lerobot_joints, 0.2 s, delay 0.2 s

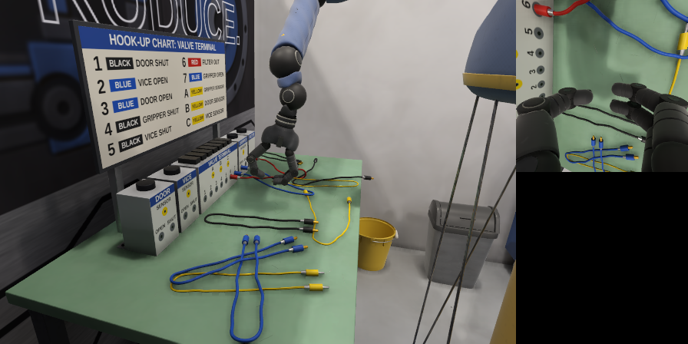R joints 90 53 -128 121 -49 -33 -22, 610 -322 934, 25 -2 -97, -96 14 -26, 27, tips 0 -25 159, 15 24 160, -15 24 160. Torso joints 939. Base. Camera 673 595 1287, -3 -94 -33, -100 3 0
{"j1.pos": 89.9, "j2.pos": 52.8, "j3.pos": -128.4, "j4.pos": 120.8, "j5.pos": -49.2, "j6.pos": -32.5, "j7.pos": -22.1, "grip.pos": 18, "thumb_x.pos": 0.0, "thumb_y.pos": -25.5, "thumb_z.pos": 158.5, "index_x.pos": 15.2, "index_y.pos": 23.9, "index_z.pos": 160.0, "middle_x.pos": -15.2, "middle_y.pos": 24.0, "middle_z.pos": 160.3, "t1.pos": 939.0, "forward.pos": 0.0, "left.pos": 0.0, "turn_left.pos": 0.0}

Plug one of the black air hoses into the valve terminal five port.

{"j1.pos": 89.8, "j2.pos": 53.2, "j3.pos": -129.3, "j4.pos": 122.5, "j5.pos": -43.4, "j6.pos": -25.2, "j7.pos": -65.9, "grip.pos": 18, "thumb_x.pos": 0.0, "thumb_y.pos": -25.4, "thumb_z.pos": 158.5, "index_x.pos": 15.2, "index_y.pos": 23.7, "index_z.pos": 160.0, "middle_x.pos": -15.2, "middle_y.pos": 24.6, "middle_z.pos": 160.8, "t1.pos": 941.5, "forward.pos": 0.0, "left.pos": 0.0, "turn_left.pos": 0.0}
